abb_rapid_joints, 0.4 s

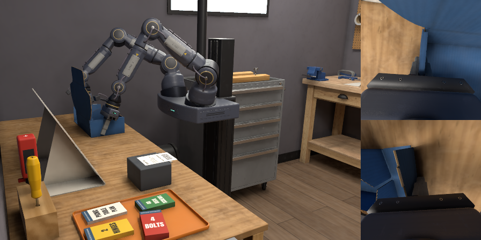R joints 19 54 4 78 -9 48 -12, 544 -270 15, 0 29 -96, 3 -96 -29, 0. L joints -36 63 -31 97 -2 9 24, 561 78 21, 40 2 -91, 3 -100 0, 9. Torso joints 585. Base. Camera 974 1578 494, -47 -84 -26, -88 48 1
T_ROB_R: MoveAbsJ [19.0,53.6,4.3,78.4,-9.4,47.6,-11.7], vmax, fine, tool0;
T_ROB_R: g_MoveTo 0.0;
T_ROB_L: MoveAbsJ [-35.8,63.0,-31.2,96.6,-1.9,8.9,23.6], vmax, fine, tool0;
T_ROB_L: g_MoveTo 8.9;
Set_torso [584.6];
Set_base [0.0,0.0,0.0];

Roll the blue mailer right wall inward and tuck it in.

T_ROB_R: MoveAbsJ [19.3,53.1,5.9,78.7,-7.9,48.6,-12.0], vmax, fine, tool0;
T_ROB_R: g_MoveTo 0.4;
T_ROB_L: MoveAbsJ [-36.3,64.5,-31.7,96.9,-1.4,6.3,24.4], vmax, fine, tool0;
T_ROB_L: g_MoveTo 0.0;
Set_base [0.0,-0.2,-0.1];
